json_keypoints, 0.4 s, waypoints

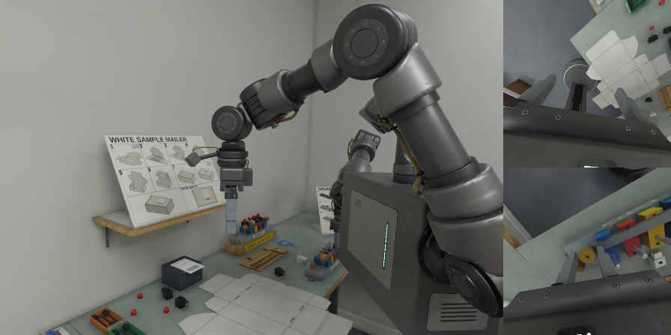R -80 -682 83, 0 0 -100, 80 59 0, 36. L 457 9 412, 0 0 -100, 0 -100 0, 110. Camera 467 640 605, -8 -99 -12, -100 8 3
{"right": {"points": [-79.8, -681.8, 203.0, -102.4, -698.3, 83.0, -57.1, -664.9, 83.0]}, "left": {"points": [456.7, 9.0, 532.0, 456.7, -55.9, 412.0, 456.6, 74.1, 412.1]}}

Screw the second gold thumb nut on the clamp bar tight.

{"right": {"points": [-79.4, -681.8, 203.0, -81.3, -709.7, 83.0, -77.9, -653.5, 83.1]}, "left": {"points": [457.0, 8.6, 532.3, 457.0, -56.3, 412.3, 456.9, 73.7, 412.4]}}
